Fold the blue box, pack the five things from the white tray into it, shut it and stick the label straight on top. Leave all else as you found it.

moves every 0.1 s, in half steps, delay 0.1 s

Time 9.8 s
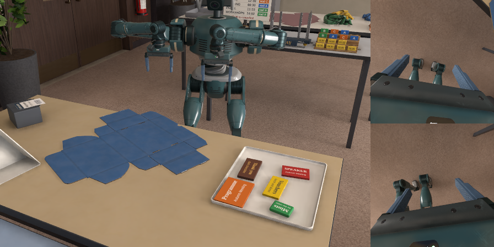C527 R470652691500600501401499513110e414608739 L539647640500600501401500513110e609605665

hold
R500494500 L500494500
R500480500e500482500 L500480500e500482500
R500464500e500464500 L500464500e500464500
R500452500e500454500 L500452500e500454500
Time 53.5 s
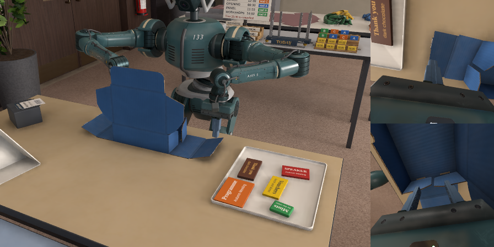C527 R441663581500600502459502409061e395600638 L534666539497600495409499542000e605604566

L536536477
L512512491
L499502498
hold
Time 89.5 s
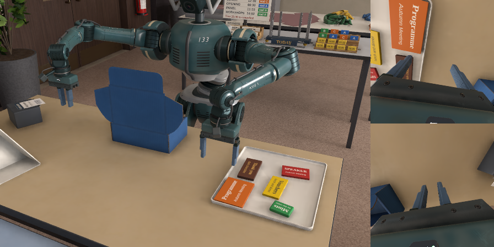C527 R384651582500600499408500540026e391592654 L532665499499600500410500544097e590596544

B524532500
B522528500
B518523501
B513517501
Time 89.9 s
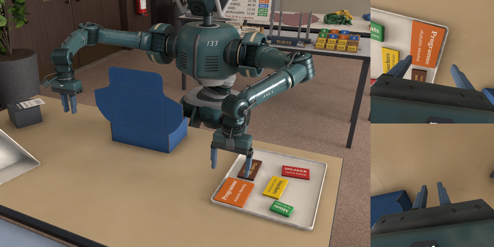C527 R393651564500600500408500540026e399592639 L541665482499600500410499544097e598596529

B507510500
hold
hold
hold
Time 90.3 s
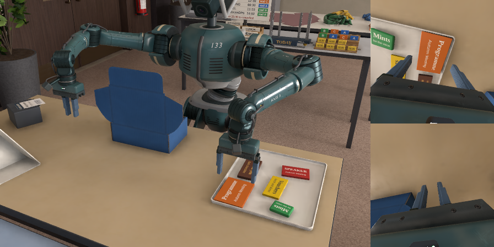C527 R396651558500600500408500540026e402592633 L544665476499600500410499543097e601596523

hold
hold
L475520512503500507500
L449540524508500514500
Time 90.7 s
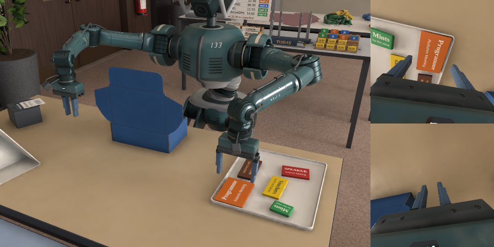C527 R396651559500600500408500539026e402592633 L543665477499600500410499543097e601596524

L441548529511500517500
L445546525509500518500
L465536516505500513500
L487524505
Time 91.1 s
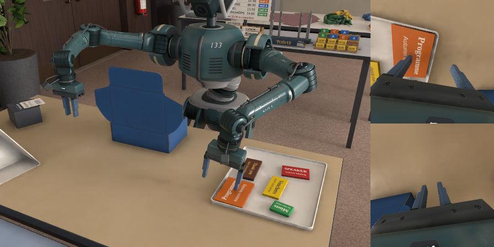C527 R396651559500600500408500540026e402592633 L531675483487599507411485543097e598602522

L498512501
L502510499
L509510496
L517510494
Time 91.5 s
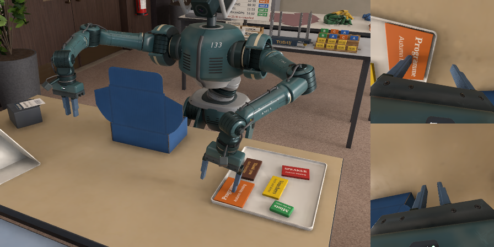C527 R396651559500600499408500540026e402592633 L531677483486599506411485543097e597603522

L525510488
L524508491e509498501
L517500494
L513490495500500500508
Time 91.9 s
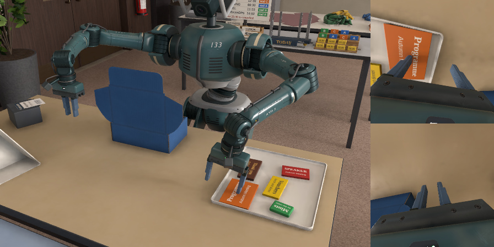C527 R396651559500600499408500540026e402592633 L534677481486599506411485543097e599603522

L529484487497500493500
L547482478494500485500
L560486473491500482500
L556488474491500482500
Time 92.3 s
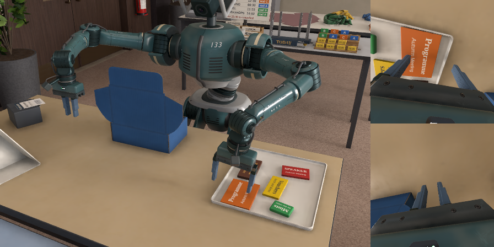C527 R396651559500600500408500540026e402592633 L542674477493600503410492543105e601601523

L537492484
hold
hold
hold
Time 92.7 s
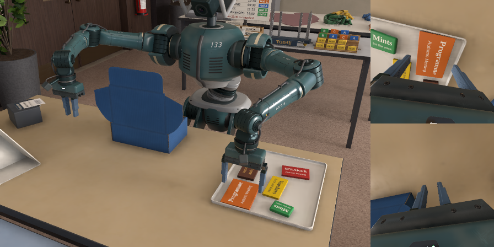C527 R396651559500600500408500540026e402592633 L548672474499600500410499543105e603600524

hold
hold
L498500501
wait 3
L497520499499496498500
L497538499500494500500
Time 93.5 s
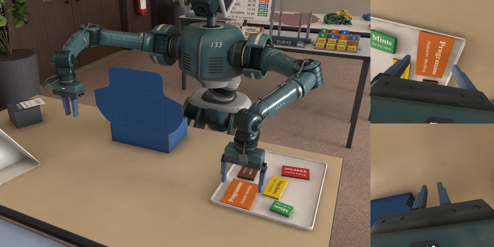C527 R396651559500600500408500540026e402592633 L548672474499600500410499543105e602600524

L500542500500496500500
L500534500e492510497
L500520500e492504497
L500508500500500500460e497502499
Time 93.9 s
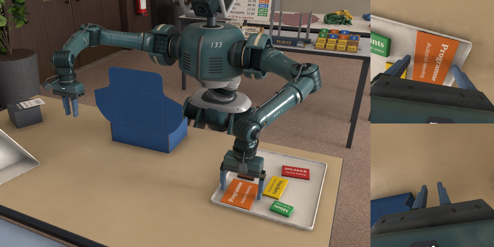C527 R396651559500600500408500539026e402592633 L548680474500600500409500541105e601603523

L500504500500500500460
L500502500500500500460
L500502500500500500460
L500500500500500500490
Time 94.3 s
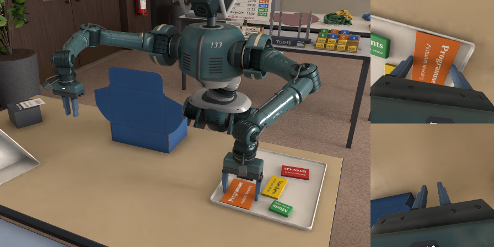C527 R396651559500600500408500540026e402592633 L548681474500600500409500541090e600603523

L500484500500500500490
L500464504500500500490
L492432524
L484414549e527452515
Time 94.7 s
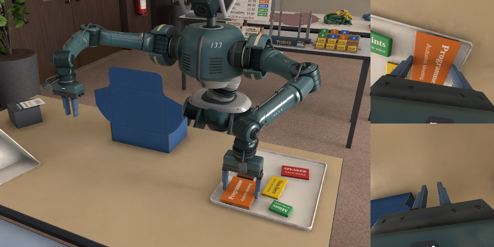C527 R396651559500600500408500540026e402592633 L548677475500600500409500541089e601602523

L478426581
L474456606
L471476618
L469482619503498501500
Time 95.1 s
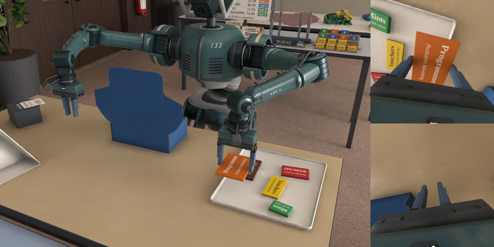C527 R396651559500600500408500540026e402593633 L544663490500600499409501541089e608594526

L471484620e512482508
L472486622e504480505
L470486623e489480500
L468486622e476482494
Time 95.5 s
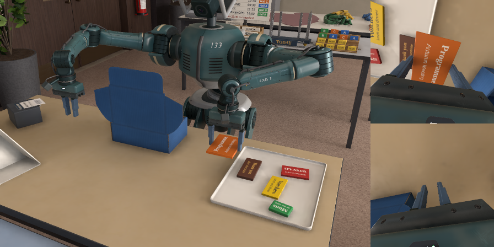C527 R396651559500600500408500540026e402592633 L538660516500600500408500540089e611590528

L458486619503500501500e457476489
L448488610e434472485
L428492596e403470482
L406494579
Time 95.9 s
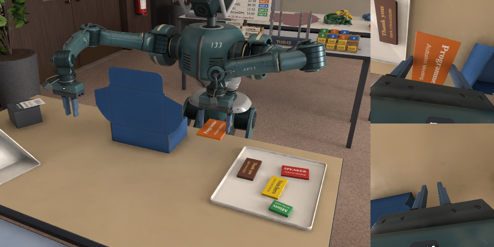C527 R396651559500600500408500540026e402592633 L530657540500600500408500540089e601585526

L391496563
L383498552503500501500
L382500543
L381500542e378500521
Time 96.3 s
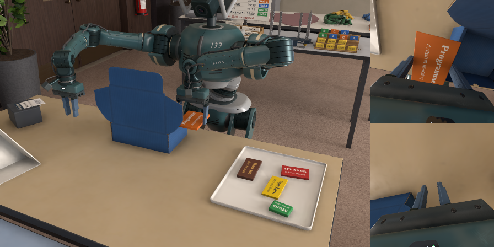C527 R396651559500600500408500540026e402592633 L508656554501600500408501540089e574582524

L383500541e382500533
L383498541
L381500542
L388500539501500502500
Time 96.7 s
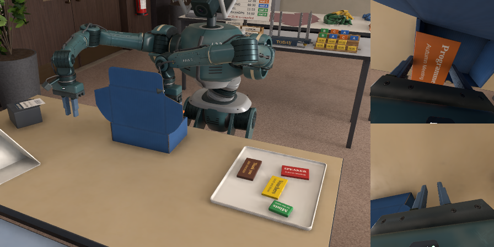C527 R396651559500600500408500540026e402592633 L487656562501600500408501540089e548583531

L428500525
hold
L497500497
hold
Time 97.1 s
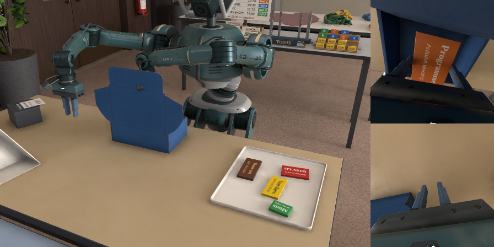C527 R396651559500600500408500540026e402592633 L468656569500600500408500540089e535586538

L499502498
L499508487
L500520478
L500548483e498522494
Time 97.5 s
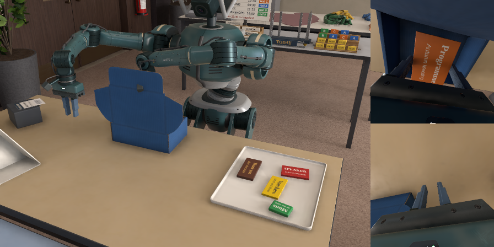C527 R396651559500600500408500540026e402592633 L468657568500600500408500540089e535586538

L499576496e490534497
L498590501e487544499
L500586500e485544501
L500562500e490532502
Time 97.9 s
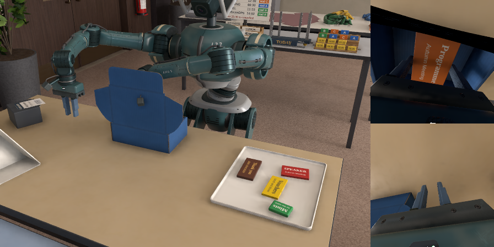C527 R396651559500600500408500540026e402592633 L468671566500600500408500540089e534593537

L500538500e496522500
L500518500e496508501
L501508502500500500513
L501502502
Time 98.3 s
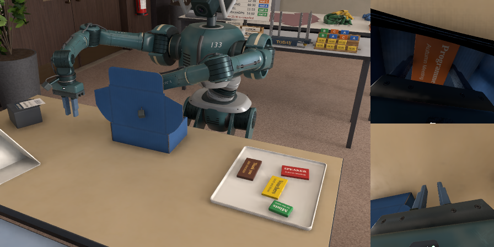C527 R396651559500600500408500540026e402592633 L468681566500600500408500540089e532598537

hold
hold
L500496500
L499472498
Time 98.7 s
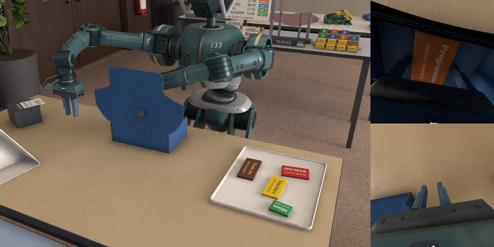C527 R396651559500600500408500540026e402592633 L468681566500600500408500540102e532598537

L500442500500500500468
L504410500
L515394499
L542404486e551440482
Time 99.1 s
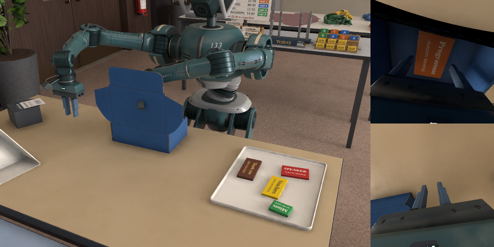C527 R396651559500600500408500540026e402592633 L469670566500600500408500540087e534593537

L573428472e577446471
L596462461e596466461
L607490455500500500500e606486459
L609504454e611494466
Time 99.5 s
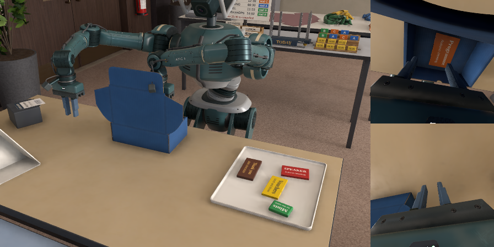C527 R396651559500600500408500539026e402592633 L482654561500600500408500540070e549582531

L612508452e616500473
L614508452e621504481
L612508451499500498500e622508489
L610512447e624514499
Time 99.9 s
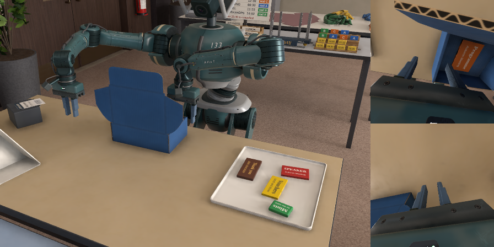C527 R396651559500600500408500540026e402592633 L505655551499600500408499540070e574582524

L606514442e621520509
L602518435e614526518
L595524429499500498500e610530524
L589528421e592532529
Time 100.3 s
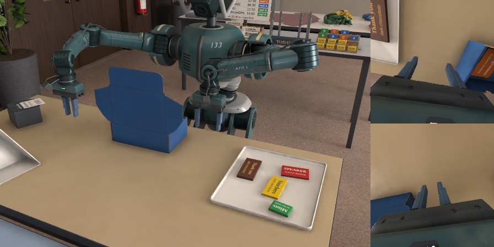C527 R396651559500600500408500539026e402592633 L528657539499600500408499540070e600586526

L584530418
L581530415
L581532415
L581532415497500497500
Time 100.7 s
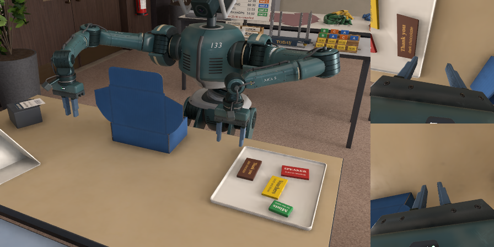C527 R396651559500600500408500540026e402592633 L546663522499600501408499540070e619593532

L575530422e535514523
L548518452e518508512
Le506502504
hold
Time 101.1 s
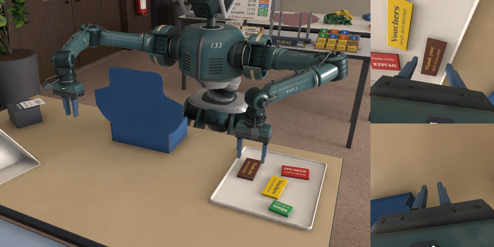C527 R396651559500600500408500540026e402592633 L561669507500600500408500540070e627597537

hold
hold
L499500498
L498516505
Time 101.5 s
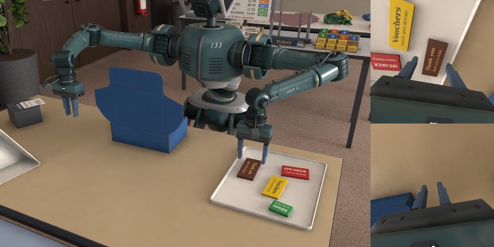C527 R396651559500600500408500540026e402592633 L561669506500600500408500540070e627597537

L498546516
L497558520
L498550511
L499530503
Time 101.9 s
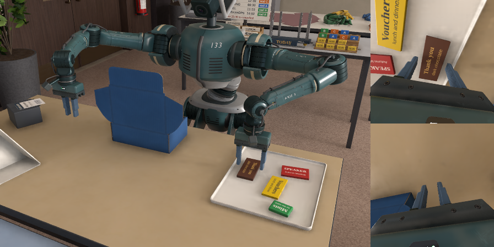C527 R396651559500600500408500540026e402592633 L560678509500600500408500540070e627599536

L500516500
L499506498500502500460
L500502500500502500460
L500502500501500502460
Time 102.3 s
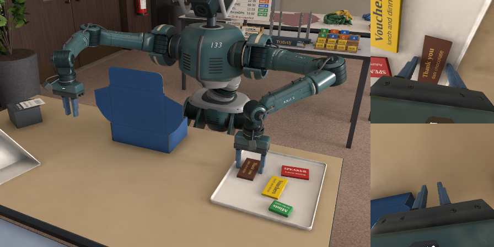C527 R396651559500600500408500539026e402592633 L560681509501600500409501541066e626601535

L500502500501500502460
L500502500500500500490
L500502500500500500490
L500492500500500500490
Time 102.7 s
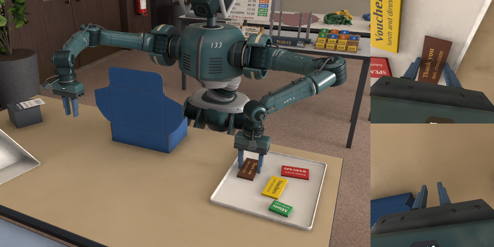C527 R396651559500600500408500540026e402592633 L560681509500600500409501541055e626601535

L500476500
L491448510
L479418529e502474506
L460414552e490466497
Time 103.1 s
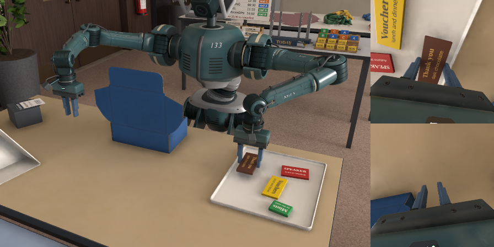C527 R396651559500600500408500540026e402592633 L559674511500600500409500541055e627600536

L437436569e465464481
L419460580503500501500e443466468
L414470582e426466464
L411476579e413466463
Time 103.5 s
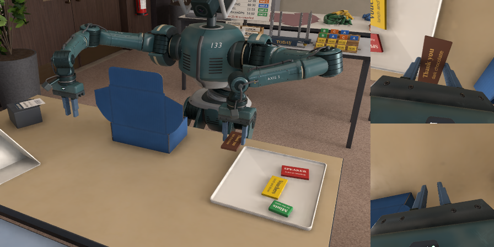C527 R396651559500600500408500540026e402592633 L545661526500600500409500541055e620592533

L405480577e400468463
L399484573503498501500e387470468
L394488564e377476475
L391494557e374484484
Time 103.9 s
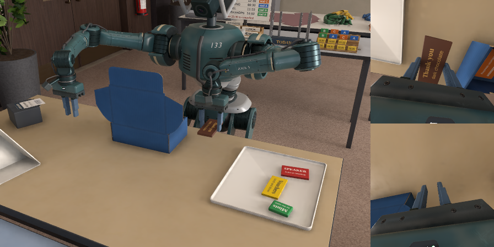C527 R396651559500600500408500540026e402592633 L525657541501600500408501540055e599585526

L385498553e371490494
L386500548e373498504
L385498546e377502513
L384500545501500502500e383502524
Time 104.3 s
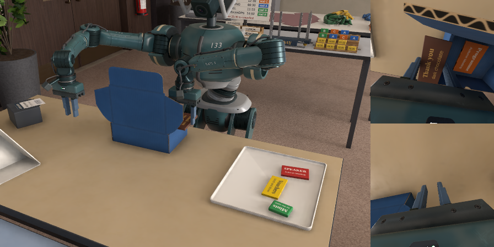C527 R396651559500600500408500540026e402592633 L504656551501600500408501539055e571582524

L384500545e386506533
L384500545501500502500e391512540
L386500544e396518547
L412500534501500502500e422510543
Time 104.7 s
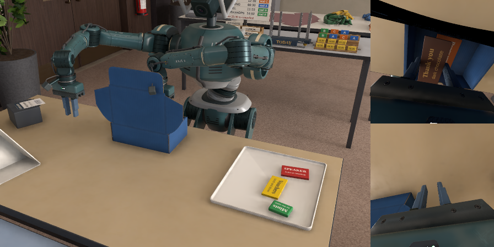C527 R396651559500600500408500540026e402592633 L477656562501600500408501539055e546584532

L457498517e466504522
hold
hold
L499500498
